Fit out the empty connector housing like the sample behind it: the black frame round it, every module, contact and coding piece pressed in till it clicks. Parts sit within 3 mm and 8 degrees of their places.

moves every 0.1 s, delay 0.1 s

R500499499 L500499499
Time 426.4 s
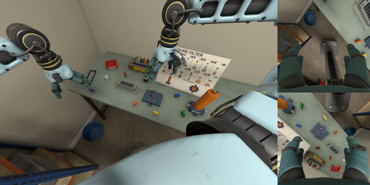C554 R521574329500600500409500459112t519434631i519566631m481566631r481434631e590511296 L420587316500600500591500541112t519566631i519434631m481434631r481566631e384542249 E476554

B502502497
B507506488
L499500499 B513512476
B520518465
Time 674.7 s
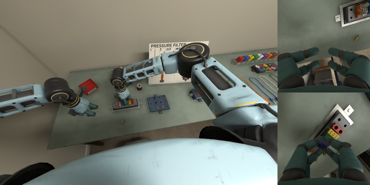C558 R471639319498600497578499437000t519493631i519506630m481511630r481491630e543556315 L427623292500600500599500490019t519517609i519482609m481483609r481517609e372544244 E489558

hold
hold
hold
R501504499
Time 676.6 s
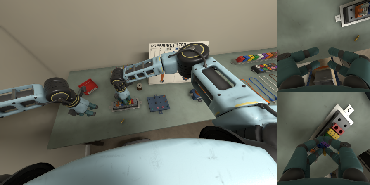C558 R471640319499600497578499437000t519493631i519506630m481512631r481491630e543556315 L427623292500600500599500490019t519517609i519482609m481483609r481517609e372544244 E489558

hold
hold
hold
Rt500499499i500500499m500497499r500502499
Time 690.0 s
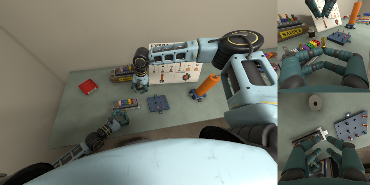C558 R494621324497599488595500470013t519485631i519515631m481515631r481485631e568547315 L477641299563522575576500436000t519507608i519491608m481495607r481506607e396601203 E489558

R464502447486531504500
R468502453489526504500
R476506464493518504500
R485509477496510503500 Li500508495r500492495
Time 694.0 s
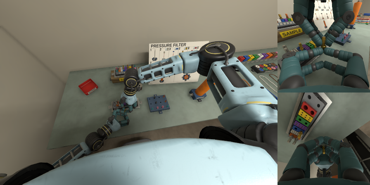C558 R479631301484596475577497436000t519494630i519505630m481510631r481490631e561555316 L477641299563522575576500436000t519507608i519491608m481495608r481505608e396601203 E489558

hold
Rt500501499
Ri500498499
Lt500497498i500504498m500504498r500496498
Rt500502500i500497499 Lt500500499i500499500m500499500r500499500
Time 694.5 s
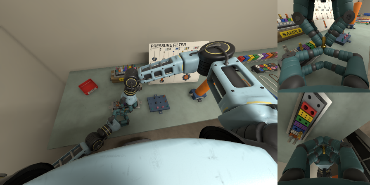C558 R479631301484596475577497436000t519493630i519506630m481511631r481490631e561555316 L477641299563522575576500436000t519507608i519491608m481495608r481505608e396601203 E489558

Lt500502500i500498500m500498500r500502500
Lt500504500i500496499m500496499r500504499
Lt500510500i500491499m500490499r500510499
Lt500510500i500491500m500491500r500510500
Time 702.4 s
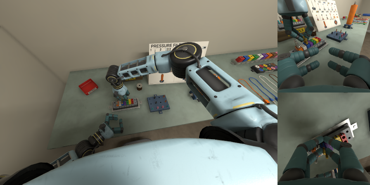C558 R469639324505600498595495468000t519493630i519506630m481511631r481491630e536555314 L469638290563522575576500436020t519518609i519482609m481482609r481518609e388590200 E489558

R502504499
hold
hold
R501504498
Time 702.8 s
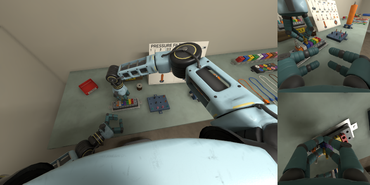C558 R469639324505600498595495468000t519493630i519506630m481511631r481491630e536555314 L469638290563522575576500436020t519518609i519482609m481482609r481518609e388590200 E489558

hold
hold
hold
R502502499
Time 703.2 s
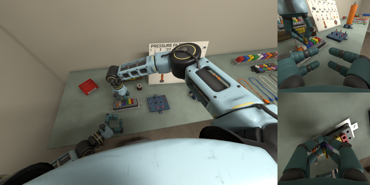C558 R469640324505600498595495468000t519493630i519506630m481511631r481491630e536556314 L469638290563522575576500436020t519518609i519482609m481482609r481518609e388590200 E489558

hold
R502501499
R502500499
R502499499
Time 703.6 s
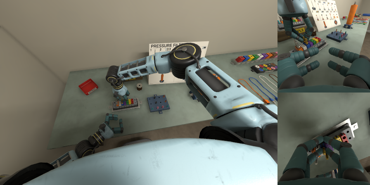C558 R469640324505600498595495468000t519493630i519506630m481511631r481491630e536556314 L469638290563522575576500436020t519518609i519482609m481482609r481518609e388590199 E489558

R502498499
R502497499
hold
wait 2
Rt500501499i500498499m500496498r500504498
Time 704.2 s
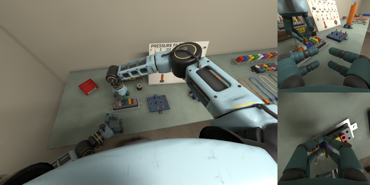C558 R469639324505600498595494469000t519493630i519506630m481511631r481490631e536555314 L469638289563522575576500436020t519518609i519482609m481482609r481518609e389590199 E489558

Rt500497500i500503500m500499499r500500499
Rt500493501i500508501m500504500r500496500
Rt500492501i500509501m500505500r500495501
Rr500495501
Rr500497500
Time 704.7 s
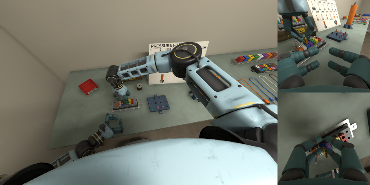C558 R469639324505600498595494469011t519486631i519513631m481514631r481486631e536555314 L469638289563522575576500436020t519518609i519482609m481482609r481518609e388590199 E489558

hold
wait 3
R501485499t500502499i500497499m500496499r500502499
R503470499t500506498i500491497m500491497r500508498
R513456501500501500500t500502499i500497499m500497499r500502499
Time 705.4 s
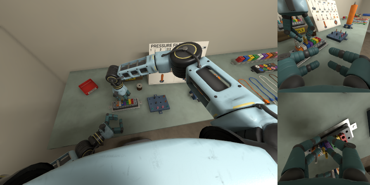C558 R469638324505600498595494469015t519485631i519516631m481515631r481484631e536555314 L469638289563522575576500436020t519518609i519482609m481482609r481518609e388590199 E489558

R528452503500502500500t500504499i500493498m500493498r500507498
R548463507500505501500t500500501i500500501m500499500r500500501
R567479510501507501500t500504499i500494498m500494498r500506498
R579491512501510501500t500497501i500505502m500505502r500497502
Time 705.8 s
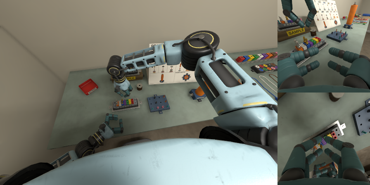C558 R476625325505600499594495467004t519489630i519509629m481509629r481490629e546546316 L469638289563521575576500436020t519518609i519482609m481482609r481518609e389590199 E489558

R585497512500512501500t500497501
R586499512500513501500
R586500512500513501500r500497501
R586503511500513501500i500501500
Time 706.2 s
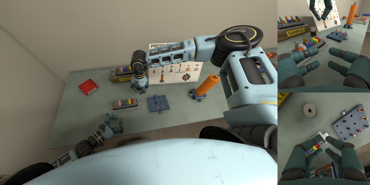C558 R501622330503600500590498456010t519487631i519513631m481512631r481488631e570543314 L469638289563522575576500435020t519518609i519482609m481482609r481518609e388590199 E489558

R585506511500513501500r500499500
R583516511500512501500
R577526510501510501500e549511464
R563537508500507500500e531513475
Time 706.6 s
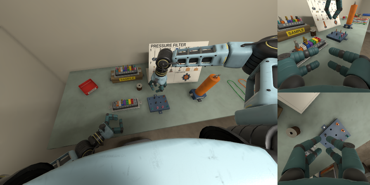C558 R527624334500600500582500443011t519486631i519514631m481513631r481487631e593545304 L469638289563522575576500435020t519518609i519482609m481482609r481518609e388590199 E489558

R545542505500505500500e518514485
R527539503e506514495
R514532501e500510501
R506520500
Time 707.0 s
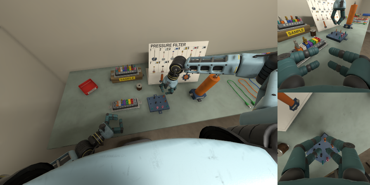C558 R544636337499600499578500438011t519486631i519514631m481513631r481487631e601549297 L469638290563522575576500436020t519518609i519482609m481482609r481518609e388590199 E489558

R502510499
hold
hold
hold
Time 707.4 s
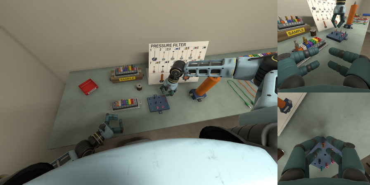C558 R545642337500600500578500438011t519486631i519514631m481513631r481486631e601550298 L469638290563522575576500436020t519518609i519482609m481482609r481518609e388590199 E489558

hold
hold
hold
R499499499
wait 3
R499505499
R499510500
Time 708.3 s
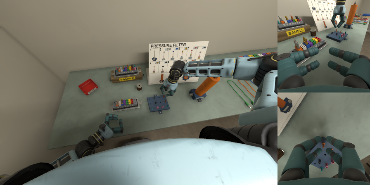C558 R545642337500600500578500438011t519486631i519514631m481513631r481486631e600551298 L469638290563522575576500436020t519518609i519482609m481482609r481518609e388590199 E489558

R499514500
R500515500
R500513499
R500510499501500500500
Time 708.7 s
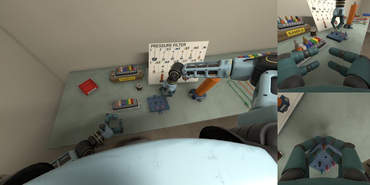C558 R545645337500600499578500438011t519486631i519514631m481513631r481486631e599552299 L469638290563522575576500436020t519518609i519482609m481482609r481518609e388590199 E489558

R500506499
Rt500505500i500496500m500495500r500505500
hold
R500500499t500505500i500496500m500495500r500505500
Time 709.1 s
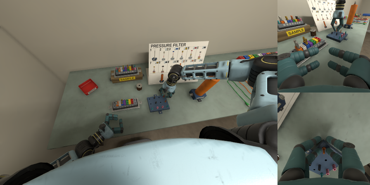C558 R545648337500600500578500438007t519489631i519512631m481512631r481488631e599553300 L469638290563522575576500436020t519518609i519482609m481482609r481518609e388590199 E489558

R500500499t500505500i500495500m500495500r500505500
Rt500505500m500499500r500500499
Ri500495500m500500499r500500499
Rt500501499i500498499m500495498r500505498
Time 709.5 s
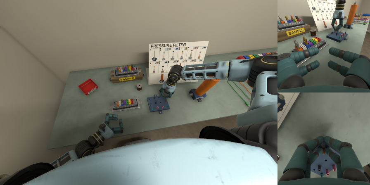C558 R545648337500600500578500438000t519494631i519508631m481510632r481490631e599553300 L469638290563522575576500436020t519518609i519482609m481482609r481518609e388590199 E489558

R500496499t500502498i500496498m500492497r500508498
R500492499
R500487499i500496498
R499483499
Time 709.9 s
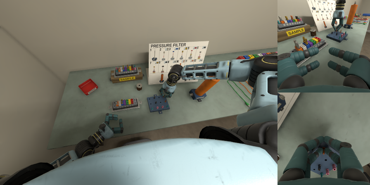C558 R545647337500600500578500438000t519494631i519507631m481509631r481491632e599552299 L469638290563522575576500436020t519518609i519482609m481482609r481518609e388590199 E489558

R497474498
R490467496
R471465490
R450469483e477487519
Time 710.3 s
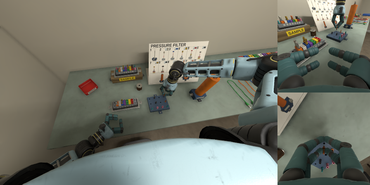C558 R543639337500600501578501438000t519494630i519507631m481509631r481491632e600550298 L469638290563522575576500436020t519518609i519482609m481482609r481518609e388590199 E489558

R433479477
R424488475
R421496473
R420499472e438501531
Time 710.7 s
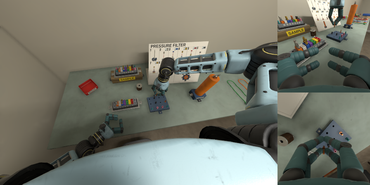C558 R523633330500600501578500438000t519494630i519507631m481509631r481491632e587548308 L469639290563522575577500436020t519518609i519482609m481482609r481518609e388591200 E489558

R420499472
R421499472
R427499474
R436499477
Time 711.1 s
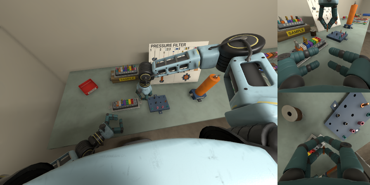C558 R500632322501600500578500438000t519494630i519507631m481509631r481491632e571548314 L469638289563522575577500436020t519518609i519482609m481482609r481518609e388590199 E489558

R451500482
R465500487i500497498
R480500493
hold
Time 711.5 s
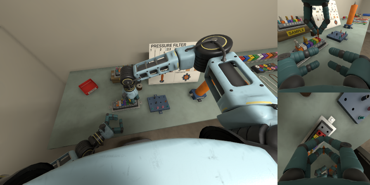C558 R482632316500600500578500438000t519494630i519507630m481509631r481491632e553551317 L469638289563522575577500436020t519518609i519482609m481482609r481518609e389590199 E489558

R497499498
Ri500497499
hold
hold
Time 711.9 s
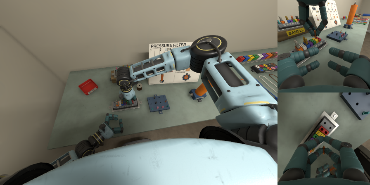C558 R480632315500600500578500438000t519494630i519508630m481509631r481491632e552551317 L469638289563522575576500436020t519518609i519482609m481482609r481518609e388590199 E489558

hold
hold
R503500500
hold
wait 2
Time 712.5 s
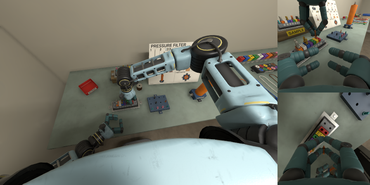C558 R480632315500600500578500438000t519494630i519508630m481509631r481491632e552551317 L469638289563522575576500436020t519518609i519482609m481482609r481518609e388590199 E489558

hold
R500500504
R499500509
R498503513
R499506513
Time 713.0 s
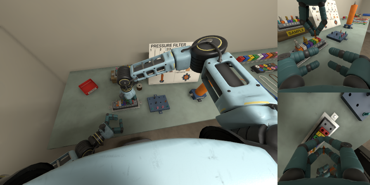C558 R480632317500600500578500438000t519494630i519508630m481509631r481491632e552551317 L469638289563522575576500436020t519518609i519482609m481482609r481518609e388590199 E489558

R499509509
R500509505
R500508502
R501506500
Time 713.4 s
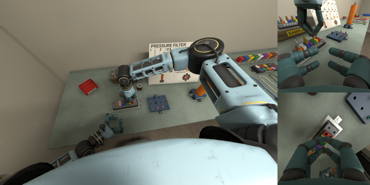C558 R479635320500600500578500438000t519494630i519508630m481509631r481491632e551553316 L469638289563522575576500436020t519518609i519482609m481482609r481518609e388590199 E489558

R501504499
hold
hold
hold
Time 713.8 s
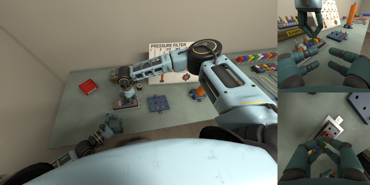C558 R479637320500600500578500438000t519494630i519508630m481509631r481491632e551554316 L469638289563522575576500436020t519518609i519482609m481482609r481518609e388590199 E489558

hold
R501500499
R501501499
R501502499
R501502499
R501503499
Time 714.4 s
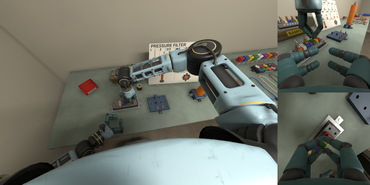C558 R479637320500600500578500438000t519494630i519508630m481509631r481491632e551554316 L469638289563522575576500436020t519518609i519482609m481482609r481518609e388590199 E489558

R501504499
R501504499
hold
hold
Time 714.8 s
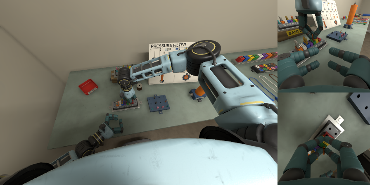C558 R479638320499600500578501438000t519494630i519508630m481509631r481491632e551554317 L469638290563522575576500436020t519518609i519482609m481482609r481518609e388590199 E489558

hold
R501500500
R501499500
R501497500
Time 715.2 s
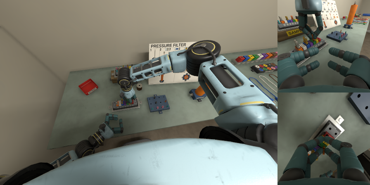C558 R479638320499600500578500438000t519494630i519508630m481509631r481491632e551554316 L469638290563522575576500436020t519518609i519482609m481482609r481518609e388590199 E489558

R501495499
R501491499
R502486497
R503485492
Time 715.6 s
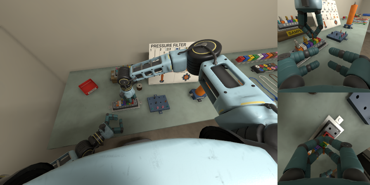C558 R479636320500600500578500438000t519494630i519508630m481509631r481491632e551553316 L469638289563522575576500436020t519518609i519482609m481482609r481518609e388590199 E489558

R503487487
R504491486
R503495487e502494501
R503498491e499495500
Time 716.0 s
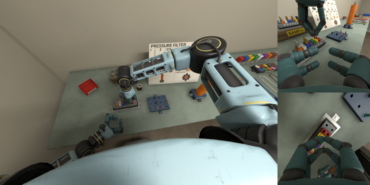C558 R480632317499600500578501438000t519494630i519508630m481509631r481491632e552551317 L469638289563522575576500436020t519518609i519482609m481482609r481518609e388590199 E489558

hold
hold
hold
hold
R500499504
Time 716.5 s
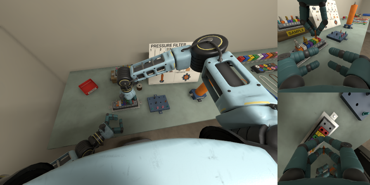C558 R480632315500600500578500438000t519494630i519508630m481509631r481491632e552550317 L469638289563522575576500436020t519518609i519482609m481482609r481518609e388590199 E489558

R499500509
R498503513
R498507513
R499509509
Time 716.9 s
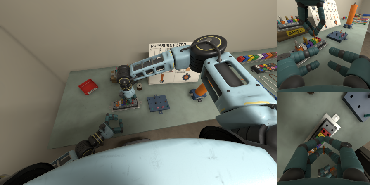C558 R480633318500600500578500438000t519494630i519508630m481509631r481491632e552550317 L469638289563522575576500436020t519518609i519482609m481482609r481518609e388590199 E489558

R500509505
R501507502
R501506500
hold
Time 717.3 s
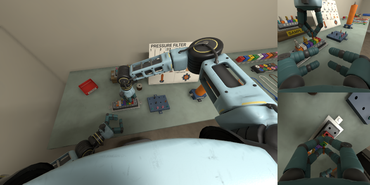C558 R479636320500600500578500438000t519494630i519508630m481509631r481491632e551552316 L469638289563522575576500436020t519518609i519482609m481482609r481518609e388590199 E489558

hold
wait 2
R501500499
R501501499
hold
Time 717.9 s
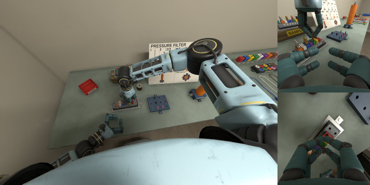C558 R479637320500600500578500438000t519494630i519508630m481509631r481491632e551553316 L469638289563522575576500436020t519518609i519482609m481482609r481518609e388590199 E489558

R501502499
R501502499
R501503499
R501504499
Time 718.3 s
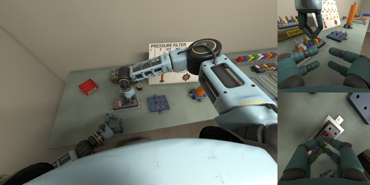C558 R479637320500600500578500438000t519494630i519508630m481509631r481491632e550553316 L469638289563522575576500436020t519518609i519482609m481482609r481518609e388590199 E489558

R501504499
hold
hold
R501502500
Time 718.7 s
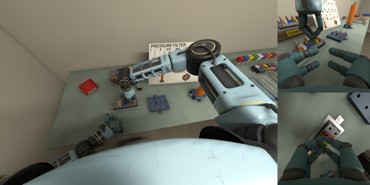C558 R479638320500600500578500438000t519494630i519508630m481509631r481491632e550554317 L469638290563522575576500436020t519518609i519482609m481482609r481518609e388590200 E489558

hold
Ri500496499
hold
R501503500
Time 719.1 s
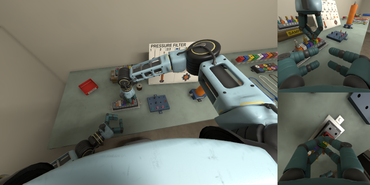C558 R479638320499600500578500438000t519494630i519507631m481509631r481491632e550554317 L469638290563522575576500436020t519518609i519482609m481482609r481518609e388590200 E489558

R501505500
R502508500
R502510499
R501511499
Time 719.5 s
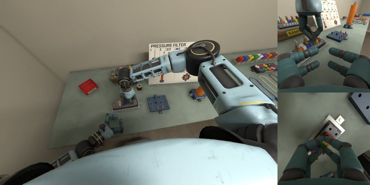C558 R479639321499600500578500438000t519494630i519507631m481508631r481491632e550555317 L469638290563522575576500436020t519518609i519482609m481482609r481518609e388590200 E489558

R502512499m500494498
R502512499
R502511500
hold
